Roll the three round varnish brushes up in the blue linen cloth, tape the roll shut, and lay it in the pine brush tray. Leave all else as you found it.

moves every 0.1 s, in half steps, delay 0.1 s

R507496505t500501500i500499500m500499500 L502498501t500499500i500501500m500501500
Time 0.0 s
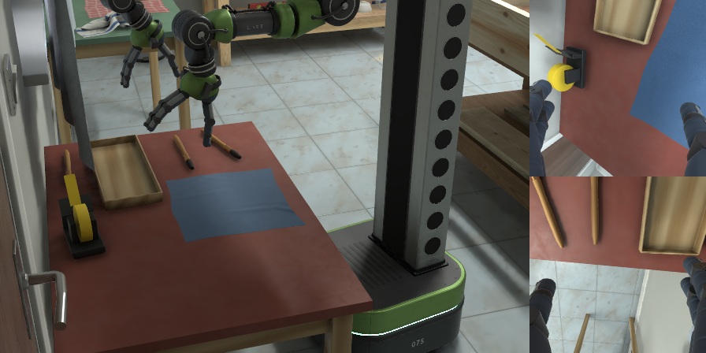C527 R421674731500600500410500456126t500425646i512574647m488574647e475587766 L449673637457588479579548539126t500575645i512426647m488426647e537611681

R507502498495494502500t500509500i500491500m500491500 L504496506500504500500t500491500i500509500m500509500
R508512490488486504500t500512500i500488500m500488500 L507494511501512498500t500488500i500512500m500512500
R511530476476470508500t500511500i500489500m500489500 L513488524501528496500t500489500i500511500m500511500
R515546465464452510500t500510499i500490499m500490499 L520482537502546494500t500489500i500511500m500511500
R524556458455438513500t500511500i500489500m500489500 L525478549497562497500t500489500i500511500m500511500
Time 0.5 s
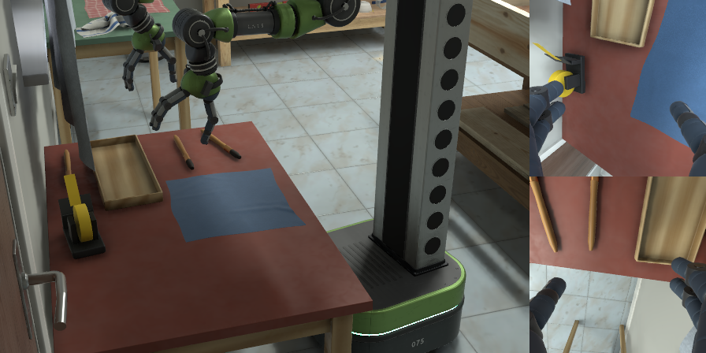C527 R421678727498599489418492444104t500439646i512560647m488560647e479594767 L450672640456589485584546528105t500562646i512440647m488440647e538612682

R532554459452428514500t500511500i500489500m500489500 L527478555490570503500t500489500i500511500m500511500
R545548465453422517500t500512500i500488500m500488500 L528478557487574506500t500489500i500511500m500511500
R554538475457420518500t500511500i500489500m500489500 L527476559485574505500t500489500i500511500m500511500
R565530485461418520500t500511500i500489500m500489500 L527474559485576501500t500489500i500511500m500511500
R574522495465418521500t500511500i500488500m500488500 L527476559482576496500t500489500i500511500m500511500
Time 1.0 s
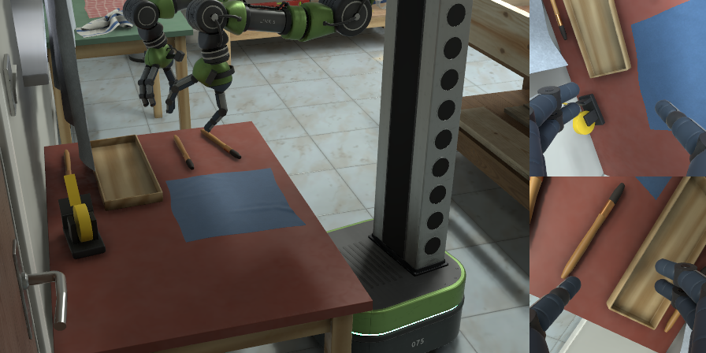C527 R430688719502591458459462417071t500456646i512543647m488543647e493612774 L455667652451587502585548480071t500545646i512456647m488456647e547620689

R582514509468416523500t500512500i500488500m500488500 L526476558482576491500t500489500i500512500m500512500
R591508518472414524500t500512500i500488500m500488500 L526476558483574488500t500488500i500512500m500512500
R596500533476412525500t500512500i500488500m500488500 L526474558484574486500t500488500i500512500m500512500
R601494543482412525500t500513500i500488500m500488500 L525474560483572483500t500498499i500502499m500502499
R603486555486412527500t500505499i500496499m500496499 L524474562483572481500t500490497i500508498m500508498
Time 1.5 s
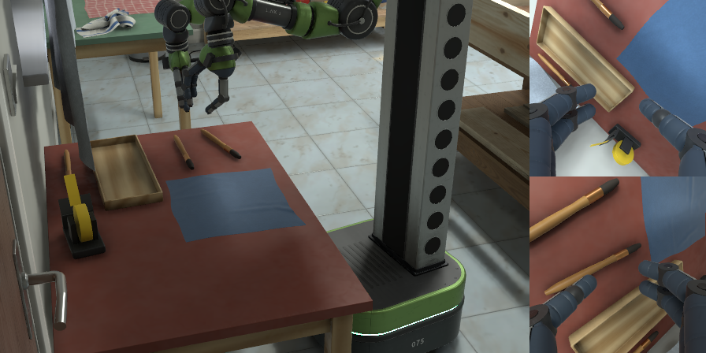C527 R448689723518583447519444420036t500473646i512526647m488526647e514627787 L461663664463592515565537433041t500529646i512472647m488472647e550623694

R604482564491414531500t500515495i500488497m500488497 L525474565484572479500t500495500i500505500m500505500
R603474574495414532500t500504499i500497499m500497499 L525474565485572477500t500491498i500507499m500507499
R602468582498414533500t500512497i500490498m500490498 L527472567487574476500t500482494i500514496m500514496
R597458589502414535500t500496502i500502501m500502501 L527472567489574477500t500497500i500502500m500502500
R595452596506416536500t500504499i500496499m500496499 L528472570489574477500t500491498i500507499m500507499
